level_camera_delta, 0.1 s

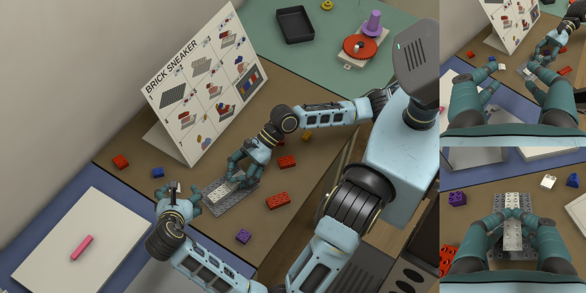R 16 1401 833, -64 57 -52, -63 1 78, 0, tips 19 -7 130, 19 6 130, -19 22 131, -19 -23 131. L -119 1237 690, 7 57 82, 100 -1 -9, 44, tips 19 30 131, 19 -30 131, -19 -31 131, -19 30 131. Base. Camera 1446, -2 83 56, 100 2 0

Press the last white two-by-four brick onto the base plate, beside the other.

R499502499t500501500i500497499m500495499r500506498 L500500500500500500501t500500500i500499500m500500500r500500500
